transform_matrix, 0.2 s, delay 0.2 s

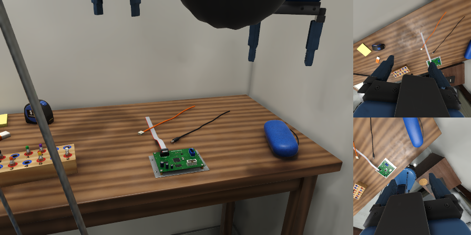R 460 -278 252, 0 0 -100, 2 -100 0, 87. L 579 122 310, 0 0 -100, 0 -100 0, 94. Camera -94 -269 360, 86 29 -41, 33 -95 1
right matrix: 1.000 0.020 0.000 0.460 0.020 -1.000 -0.001 -0.278 0.000 0.001 -1.000 0.252; gripper: 0.087
left matrix: 1.000 0.000 0.001 0.579 0.000 -1.000 0.000 0.122 0.001 0.000 -1.000 0.310; gripper: 0.094

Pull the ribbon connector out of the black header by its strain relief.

right matrix: 0.983 0.183 -0.002 0.450 0.183 -0.983 -0.003 -0.205 -0.003 0.003 -1.000 0.212; gripper: 0.046
left matrix: 1.000 0.000 0.001 0.579 0.000 -1.000 0.000 0.122 0.001 0.000 -1.000 0.311
